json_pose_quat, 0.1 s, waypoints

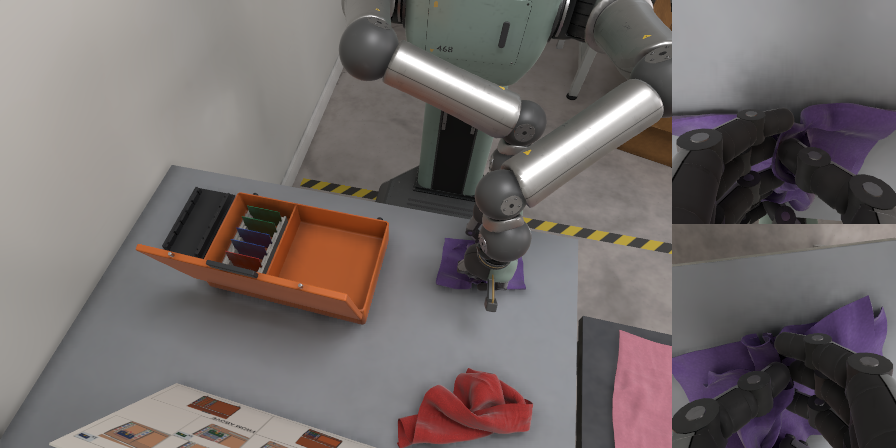R 479 117 27, 10 1 -99, 2 100 1, 0, tips 0 -5 142, 23 3 144, 0 11 147, -23 4 144. L 563 113 37, -22 -2 -98, 7 -100 0, 0, tips 0 5 142, 23 -3 144, 0 -12 147, -23 -4 144. Base. Camera 1040 26 896, -51 -23 -83, -29 95 -9
{"right": {"position": [0.479, 0.117, 0.027], "rotation": [0.051, 0.012, 0.999, 0.007], "gripper": 0.000, "thumb": [0.000, -0.005, 0.142], "index": [0.023, 0.003, 0.144], "middle": [0.000, 0.011, 0.147], "ring": [-0.023, 0.004, 0.144]}, "left": {"position": [0.563, 0.113, 0.037], "rotation": [0.004, 0.993, 0.035, -0.111], "gripper": 0.000, "thumb": [0.000, 0.005, 0.142], "index": [0.023, -0.003, 0.144], "middle": [0.000, -0.012, 0.147], "ring": [-0.023, -0.004, 0.144]}, "base": [0.000, 0.000, 0.000]}

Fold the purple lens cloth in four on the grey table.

{"right": {"position": [0.478, 0.118, 0.032], "rotation": [0.051, 0.017, 0.999, 0.008], "thumb": [0.000, 0.001, 0.139], "index": [0.023, 0.004, 0.144], "middle": [0.000, 0.002, 0.144]}, "left": {"position": [0.563, 0.112, 0.040], "rotation": [0.005, 0.993, 0.035, -0.113], "thumb": [0.000, 0.001, 0.139], "index": [0.023, -0.004, 0.144], "middle": [0.000, -0.004, 0.144]}}
